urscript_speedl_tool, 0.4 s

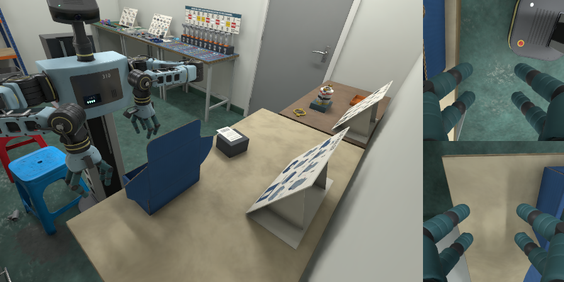R -323 515 459, 8 99 -6, 67 0 74, 49, tips 19 -33 131, 19 32 131, -19 33 131, -19 -32 131. L -239 516 768, 0 100 0, -84 0 54, 43, tips 19 30 131, 19 -30 132, -19 -29 131, -19 29 131. Base. Camera 1460, 4 58 81, 100 -7 0

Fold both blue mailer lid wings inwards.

speedl(in_tool([-0.057, 0.029, -0.072, -0.18, -0.20, -1.21]), a=5) # right
rq_move(182) # right
set_thumb([0.000, 0.018, -0.002]) # right
set_index([0.000, -0.025, -0.005]) # right
set_middle([0.000, -0.022, -0.004]) # right
set_ring([0.000, 0.024, -0.004]) # right
speedl(in_tool([-0.019, -0.151, -0.022, 0.06, -0.13, 1.30]), a=5) # left
rq_move(221) # left
set_thumb([0.000, -0.020, -0.005]) # left
set_index([0.000, 0.026, -0.008]) # left
set_middle([0.000, 0.023, -0.007]) # left
set_ring([0.000, -0.026, -0.007]) # left
set_base([0.000, 0.000, 0.000])
